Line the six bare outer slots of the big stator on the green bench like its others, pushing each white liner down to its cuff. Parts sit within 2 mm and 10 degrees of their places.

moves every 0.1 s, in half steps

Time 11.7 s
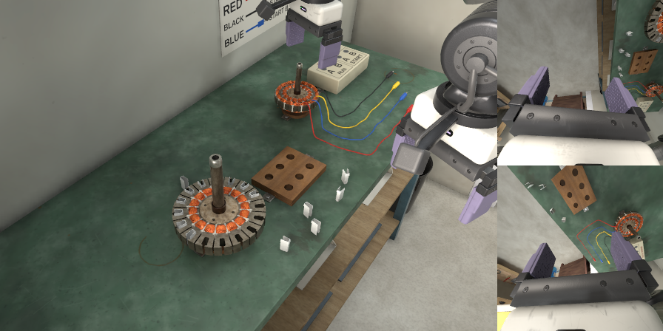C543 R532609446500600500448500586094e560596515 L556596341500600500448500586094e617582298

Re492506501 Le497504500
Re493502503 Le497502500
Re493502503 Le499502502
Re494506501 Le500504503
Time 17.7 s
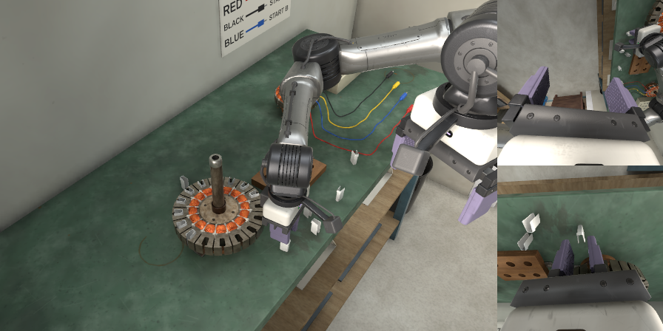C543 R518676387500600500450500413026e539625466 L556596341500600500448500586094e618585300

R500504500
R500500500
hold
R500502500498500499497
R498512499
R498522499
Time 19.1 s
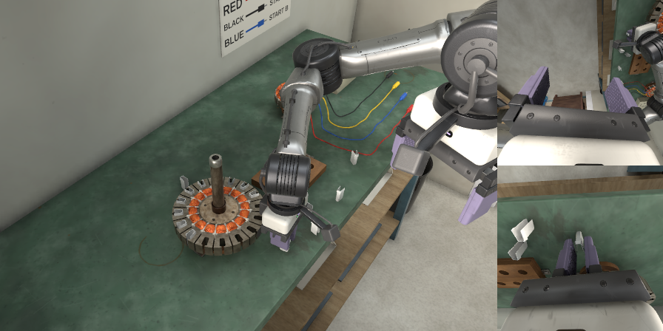C543 R518681387500600500450500414017e540628465 L556596341500600500448500586094e618585300

R500500500500500500497
hold
R500500500500500500497
hold
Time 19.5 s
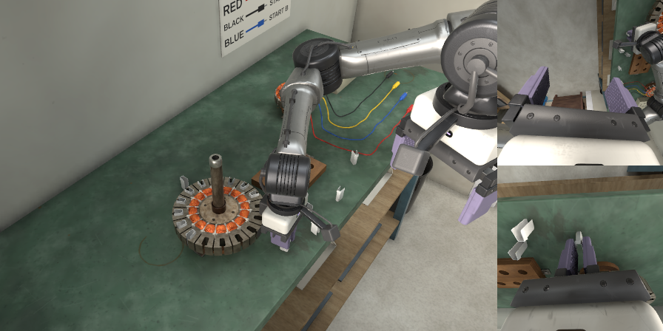C543 R518681387500600500450500414012e540628465 L556596341500600500448500586094e618585300

R500500500500500500497
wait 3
R500476500
R500452500e493472503
R498430496499504502500
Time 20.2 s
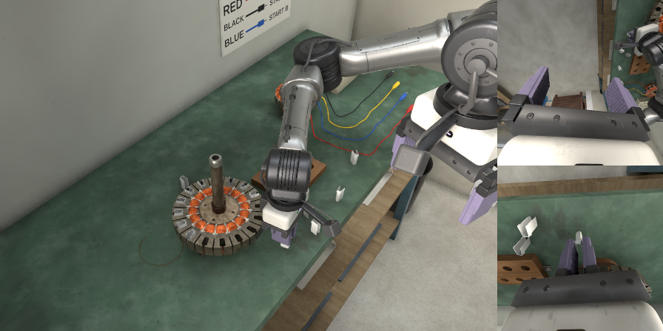C543 R518677387500600500450500414012e539625466 L556596341500600500448500586094e618585300

R496428492500512500500
R496442488500536500500
R496460485500560500500
R495474482500580500500
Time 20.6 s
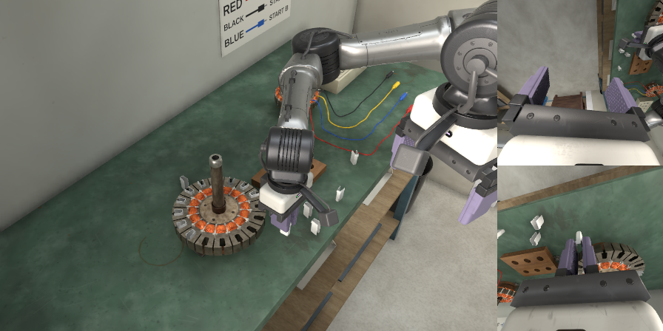C543 R517665385500600499431499428012e538620464 L556596341500600500448500586094e618585300

R494476481500592500500
R491480481501598498500e498492479
R487484484500600500500
R486486485500600500500
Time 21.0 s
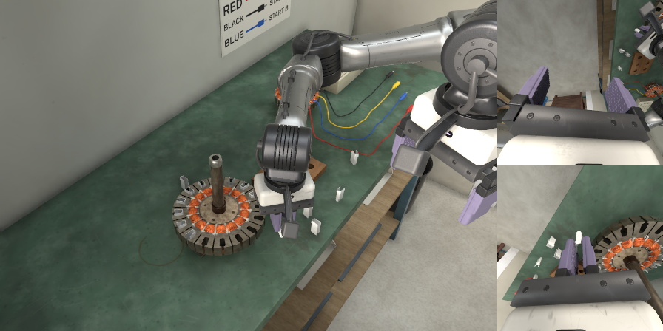C543 R516660381500600500401500488012e537619460 L556596341500600500448500586094e618585300

R486486488500600500500
R484486491500600500500
R480488493500602500500
R480488498500602500500e500496490
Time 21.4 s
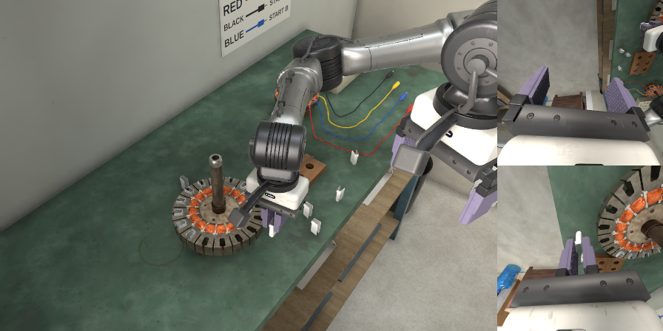C543 R512658379500600500417500556012e538620456 L556596341500600500448500586094e618585300

R480488501500600500500e499492494
R480488503500600500500
R480492508500600500500
R481494513500600500500
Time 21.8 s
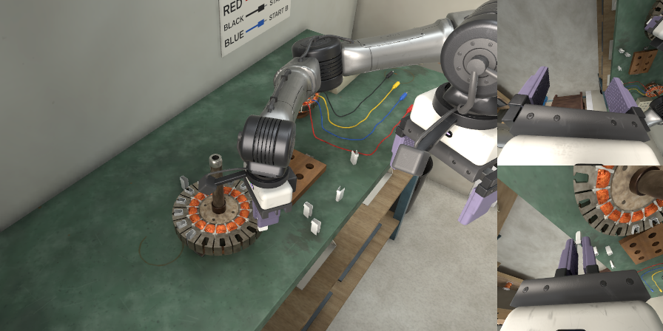C543 R508655380500600500475500597012e537620455 L556596341500600500448500586094e618585300

R480496518499600502500
R482502519499596502500
R485510518500588500500e502508514
R491518513500570500500e501508508
